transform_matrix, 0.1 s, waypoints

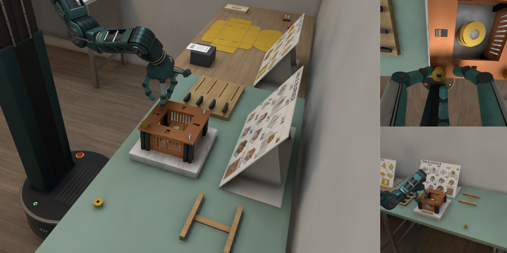R 557 -69 144, 0 0 -100, -48 -88 1, 44, tips 0 -32 153, 26 15 152, -25 14 152. Base. Camera 933 -937 768, -23 75 -62, 94 33 5
matrix: 0.879 -0.477 -0.005 0.557 -0.477 -0.879 -0.004 -0.069 -0.003 0.005 -1.000 0.144; gripper: 0.044; thumb: 0.000 -0.032 0.153; index: 0.026 0.015 0.152; middle: -0.025 0.014 0.152
base: 0.000 0.000 0.000

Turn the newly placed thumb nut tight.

matrix: 0.892 -0.452 -0.001 0.569 -0.452 -0.892 0.003 -0.102 -0.002 -0.002 -1.000 0.145; gripper: 0.042; thumb: 0.000 -0.029 0.153; middle: -0.024 0.014 0.152
